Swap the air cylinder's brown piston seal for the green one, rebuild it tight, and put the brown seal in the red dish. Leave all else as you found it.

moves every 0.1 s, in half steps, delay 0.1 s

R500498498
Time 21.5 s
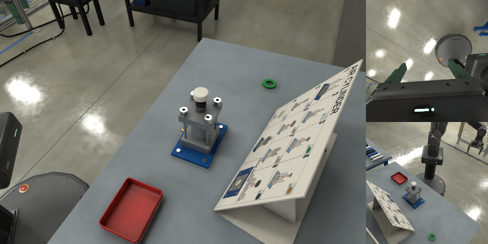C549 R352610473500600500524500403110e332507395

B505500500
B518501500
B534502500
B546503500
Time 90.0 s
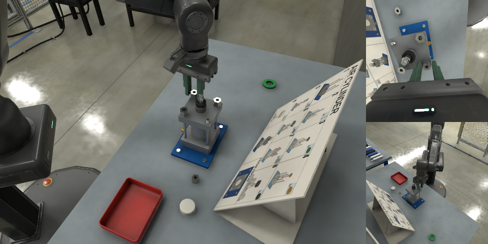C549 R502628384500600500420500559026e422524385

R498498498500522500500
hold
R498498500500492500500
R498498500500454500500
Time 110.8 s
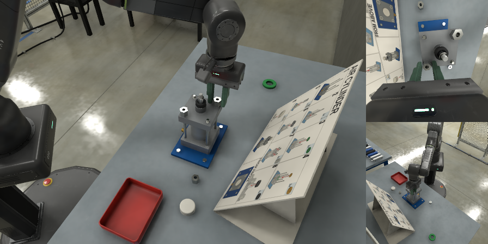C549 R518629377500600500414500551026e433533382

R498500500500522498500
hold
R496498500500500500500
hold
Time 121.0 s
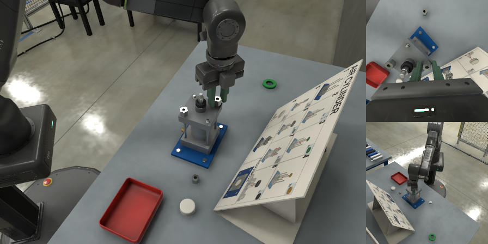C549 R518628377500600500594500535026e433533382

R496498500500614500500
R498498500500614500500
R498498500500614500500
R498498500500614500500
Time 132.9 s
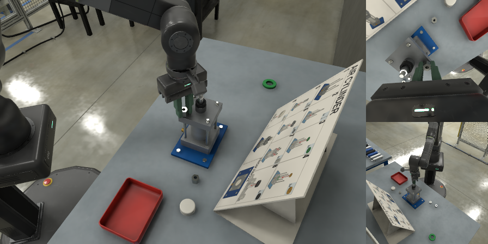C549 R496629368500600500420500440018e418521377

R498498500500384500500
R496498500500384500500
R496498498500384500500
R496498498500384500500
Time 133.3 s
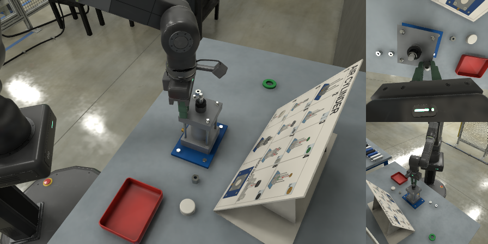C549 R496629368500600500496500400018e418520378

R496498498500382500500
R496498498500382500500
R496498498500384500500
R498498496500384500500
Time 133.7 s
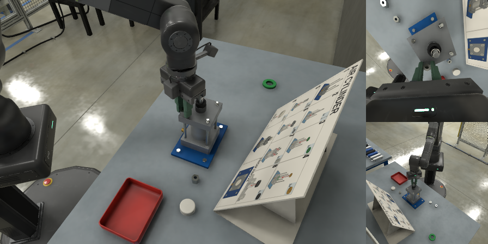C549 R496629369500600500576500435018e418520378

R498498496500384500500
R498498496500384500500
R498498496500384500500
R498498496500382500500
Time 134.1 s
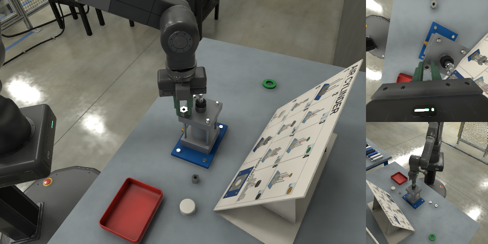C549 R495629369500600500598500518018e418520377

R500498496500382500500
R500498496500384500500
R500498496500392500514
R500498496500434500508
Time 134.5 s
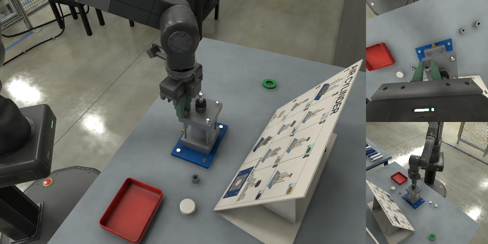C549 R495629368500600500548500588018e418520377

R500498498500478500500
hold
R500498498500500500500
hold
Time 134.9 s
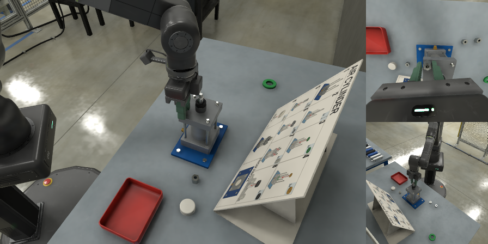C549 R495629368500600500530500595026e418520377

R498498500500508500500
R498500500500550500500
R498500500500592500500
R496498500500610500500
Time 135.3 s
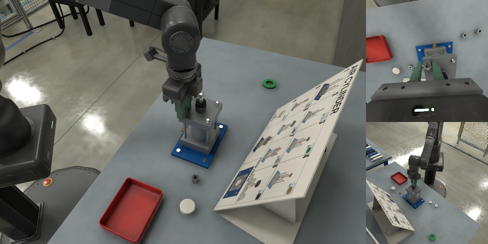C549 R496629368500600500554500584026e418521377

R496498500500614500500
R498498500498614500500
R498498500498614500500
R498498502500614500500
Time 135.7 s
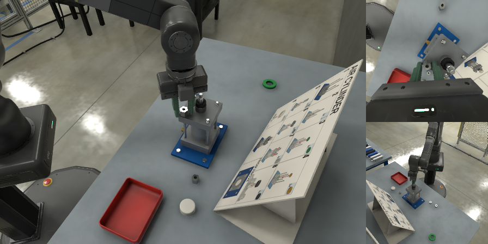C549 R495629368500600500599500514026e418520377

R498498500500614500500
R498500500500614500500
R498500500500614500500
R498498500500614500500
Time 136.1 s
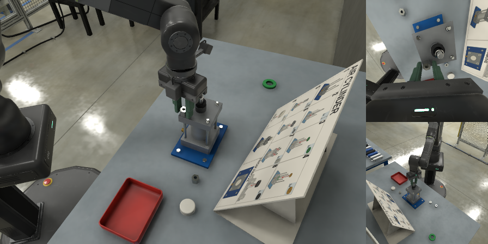C549 R495629368500600500574500433026e418520377

R498498500500614500500
R498498500500614500500
R498498500500614500500
R498498500500612500500
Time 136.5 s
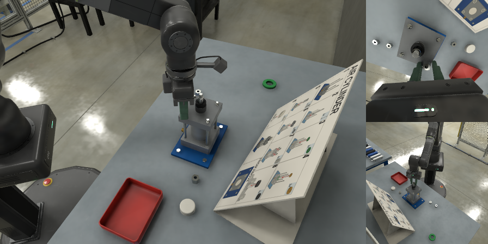C549 R495629368500600500496500400026e418520377

R498498500500612500500
R498498500500614500500
R498500500500614500500
R498500500500614500500
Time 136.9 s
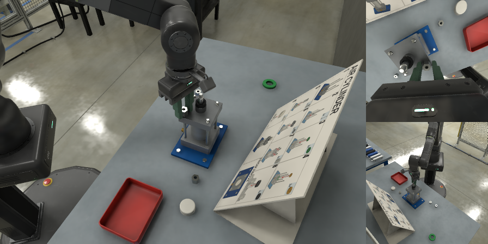C549 R495629368500600500421500438026e418520377

R498498500500614500500
R498498500500614500500
R498498500500614498500
R498498500500614500500
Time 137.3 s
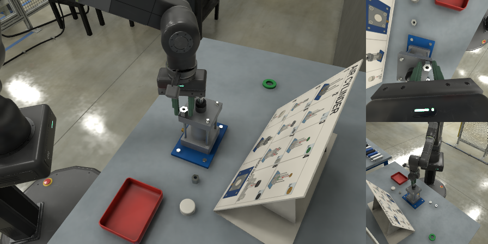C549 R495629368500600500402500521026e418520377

R498498502500606500474
R498500500500566500500
R498498500500522500500
R498498500
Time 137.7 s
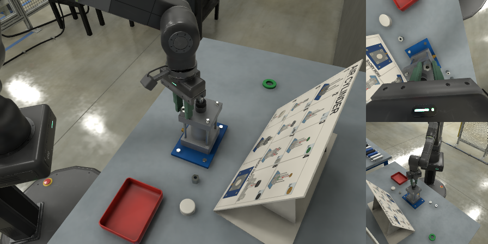C549 R495629368500600500433500574026e418520377

hold
hold
R500498500498492498500
R500498500498452498500
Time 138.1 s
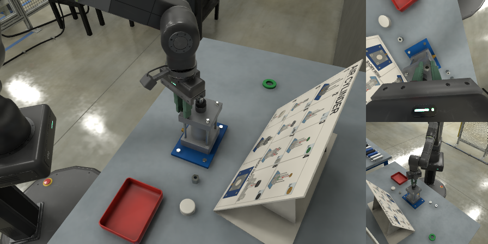C549 R495629368500600501432499573018e418520377

R500498500500408498500
R500498500500388500500
R500498500500386500500
R498498500500386500500
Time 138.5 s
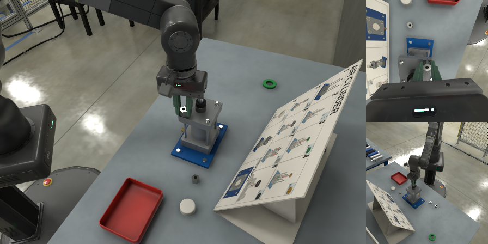C549 R495629368500600500401500514018e418520377

R498498500500386500500
R498498500500386500500
R498498500500386500500
R498498500500386500500
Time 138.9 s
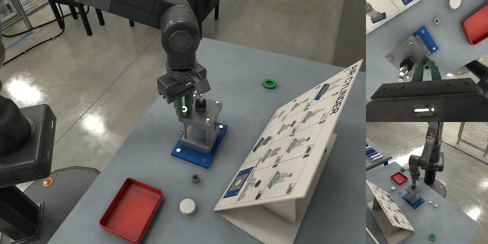C549 R496629368500600500426500433018e418520377

R498498500500386500500
R496498498500386500500
R496498498500386500500
R496498498500386500500
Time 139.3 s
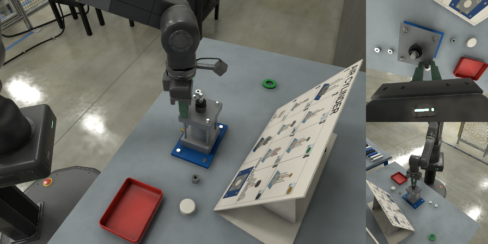C549 R496629368500600500503500400018e418520377

R496498498500386500500
R496498498500386500500
R498498498500386500500
R498498496500386500500
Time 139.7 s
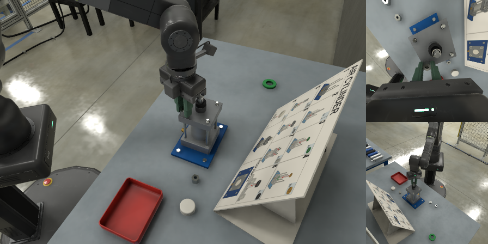C549 R496629369500600500579500439018e418520378

R498498496500388500500
R498498496500388500500
R498498496500386500500
R498498496500386500500
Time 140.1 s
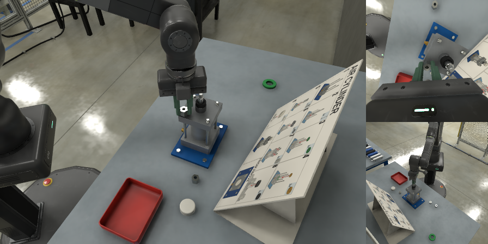C549 R495629369500600500598500520018e418520377

R500498496500386500500
R500498496500386500500
R500498496500394500514
R500498496500434500508
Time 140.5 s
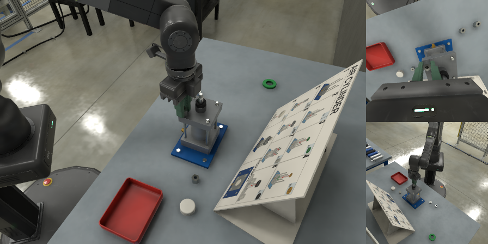C549 R495629368500600500548500588018e418520377

hold
hold
R500498498500500500500
hold
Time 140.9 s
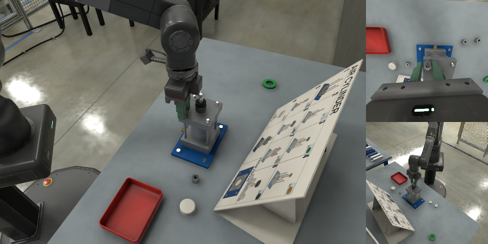C549 R495629368500600500530500595026e418520377

hold
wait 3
R496500502
hold
hold
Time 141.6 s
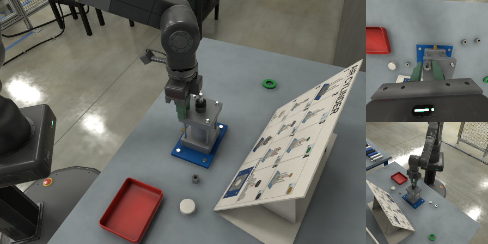C549 R495629368500600500530500595026e418520377

hold
R498498500500548500500
R498498500500598500500
R498498500500614500500
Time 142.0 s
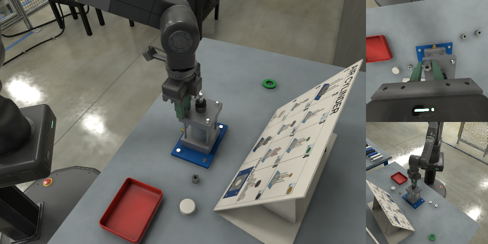C549 R495629368500600500553500585026e418520377

R498498500500614500500
R498498500498614500500
R498498500498614500500
R498500500500614500500
